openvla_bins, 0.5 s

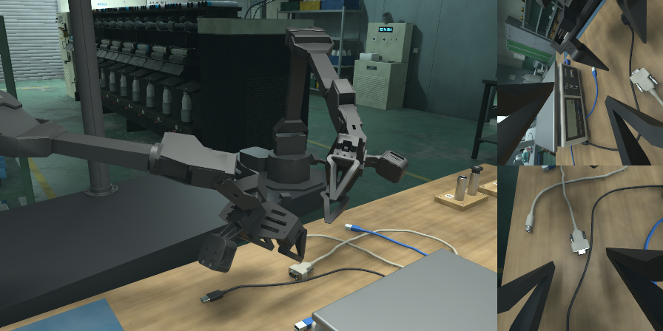R 59 148 715, 45 69 57, 68 14 -72, 66. L 144 70 708, -29 72 -63, 1 66 75, 66. Camera 432, 1 -95 -32

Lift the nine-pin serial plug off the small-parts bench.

131 133 133 129 128 128 255 128 128 128 128 128 128 255
